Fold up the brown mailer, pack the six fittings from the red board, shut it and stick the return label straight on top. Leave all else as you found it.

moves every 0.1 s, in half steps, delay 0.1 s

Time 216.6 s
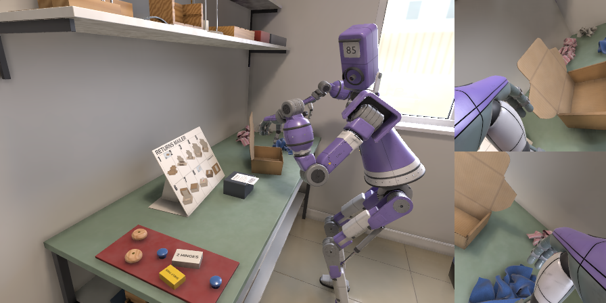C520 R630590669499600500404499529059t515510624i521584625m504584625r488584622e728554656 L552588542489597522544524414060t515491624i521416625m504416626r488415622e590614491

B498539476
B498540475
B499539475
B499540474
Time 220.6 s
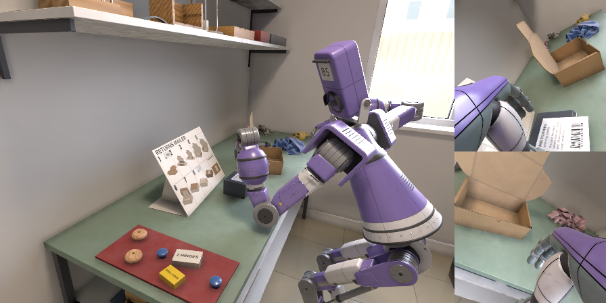C520 R638614607499600499420500560059t515510624i521584625m504584625r488584622e723556557 L521613515498597523512523404060t515491624i521416625m504416626r488415622e541640458

R500542500e492514492 L500540500500500502500e499542504
R494500501e500502502 L496504501500500498500
hold
hold
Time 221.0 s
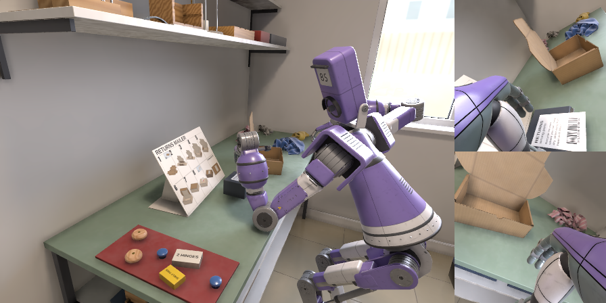C520 R638616607499600500420499560059t515510624i521584625m504584625r488584622e723555557 L521615515498597524512524404060t515491624i521416625m504416626r488415622e540641458

L498504500
L498504500500500500500
L500500500 E498500
E483505
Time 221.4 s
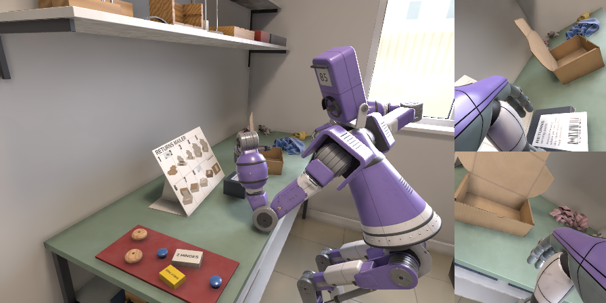C520 R638617607499600499420500560059t515510624i521584625m504584625r488584622e722556557 L521615515498597524512524404060t515491624i521416625m504416626r488415622e540641458

E456514
E426524
E407529
E410529
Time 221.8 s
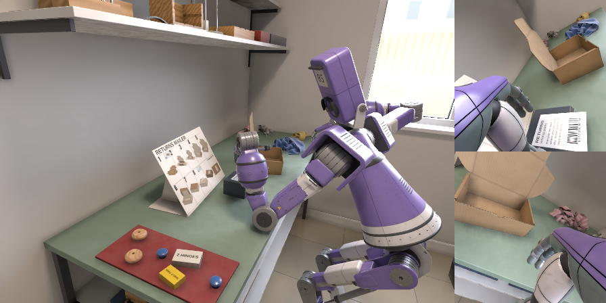C520 R638617607499600499420500560059t515510624i521584625m504584625r488584622e722556557 L521615515498597524512524404060t515491624i521416625m504416626r488415622e540641458

L500502500 E434521
hold
hold
hold
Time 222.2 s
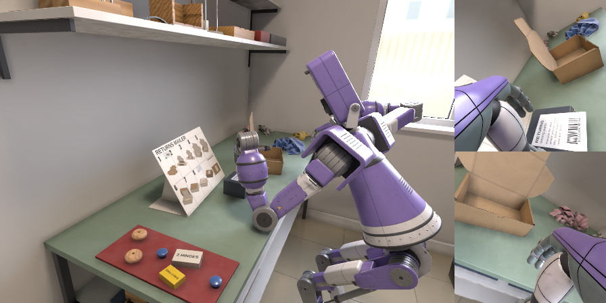C520 R638617607499600499420500560059t515510624i521584625m504584625r488584622e722556557 L521615515498597524512524404060t515491624i521416625m504416626r488415622e540641458

hold
hold
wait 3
L502498501500504502500
L506494507503510505500e494496493
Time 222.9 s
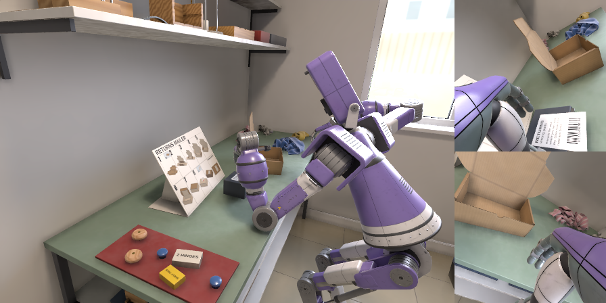C520 R638617607499600499420500560059t515510624i521584625m504584625r488584622e722556557 L521615515498597524512524404060t515491624i521416625m504416626r488415622e540641458

L509490510504516509500e490492486
L514488513507524511500e487490483
L520484515509530512500e487488481
L525482518510534514500e483484475
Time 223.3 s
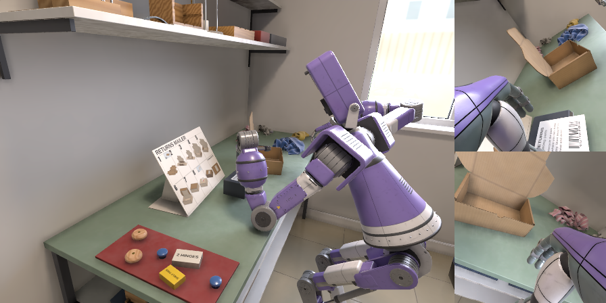C520 R638617607499600499420500560059t515510624i521584625m504584625r488584622e722556557 L523613518495596528496528404060t515491624i521416625m504416626r488415622e538639455

L532480519512538514500e480480472
L538478519516544513500e479478468
L543476516517546510500e478474464
L549474514520548505500e479470460
